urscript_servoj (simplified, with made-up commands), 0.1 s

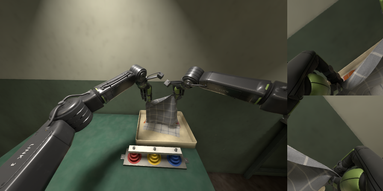R joints 116 34 -105 81 -108 60 -135, 655 -177 1039, 23 -11 -97, 97 14 22, 0, tips 16 47 123, 23 52 126, 8 51 126, -12 47 122, -27 49 109. L joints 99 7 -75 53 71 -74 41, 655 -14 1017, -3 -15 -99, -99 16 1, 0, tips 15 -41 125, 22 -51 126, 8 -51 125, -12 -47 122, -27 -49 110. Torso joints 309. Base. Camera 116 3 1309, 90 4 -44, 4 -100 0
right: servoj([2.0307, 0.5885, -1.8342, 1.4205, -1.8887, 1.0500, -2.3513])
right: rq_move(255)
right: set_thumb([0.016, 0.047, 0.123])
right: set_index([0.023, 0.052, 0.126])
right: set_middle([0.008, 0.051, 0.126])
right: set_ring([-0.012, 0.047, 0.122])
right: set_little([-0.027, 0.049, 0.109])
left: servoj([1.7232, 0.1202, -1.3073, 0.9319, 1.2389, -1.2934, 0.7083])
left: rq_move(255)
left: set_thumb([0.015, -0.041, 0.125])
left: set_index([0.022, -0.051, 0.126])
left: set_middle([0.008, -0.051, 0.125])
left: set_ring([-0.012, -0.047, 0.122])
left: set_little([-0.027, -0.049, 0.110])
set_torso([0.309])
set_base([0.000, 0.000, 0.0000])

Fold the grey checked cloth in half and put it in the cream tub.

right: servoj([2.0291, 0.5783, -1.8613, 1.4592, -1.9879, 1.0411, -2.2767])
right: set_thumb([0.020, 0.082, 0.101])
right: set_index([0.018, 0.027, 0.114])
right: set_middle([0.005, 0.039, 0.119])
right: set_ring([-0.013, 0.047, 0.122])
left: servoj([1.7129, 0.1247, -1.3043, 0.9258, 1.2385, -1.2805, 0.6999])
left: set_thumb([0.020, -0.081, 0.100])
left: set_index([0.018, -0.025, 0.113])
left: set_middle([0.005, -0.038, 0.119])
left: set_ring([-0.012, -0.048, 0.122])
